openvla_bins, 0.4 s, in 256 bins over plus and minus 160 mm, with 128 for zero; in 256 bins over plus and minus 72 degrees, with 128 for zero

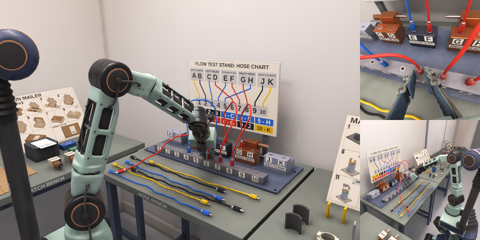R 116 144 1260, 21 52 83, 97 2 -26, 23. Base. Camera 572, -4 -96 -29

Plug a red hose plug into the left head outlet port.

123 120 114 127 128 128 42 128 128 128
